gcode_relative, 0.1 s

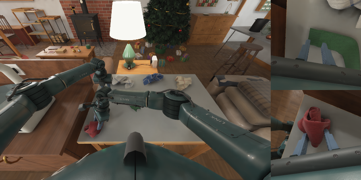R 367 210 797, -23 33 -92, 82 58 1, 43. L 619 205 830, 13 0 -99, 0 -100 0, 30. Base. Head 0 45. Camera 111 0 1320, 71 0 -71, 0 -100 0

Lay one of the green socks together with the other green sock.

T1 G91 G1 X3.0 Y-4.3 Z10.7
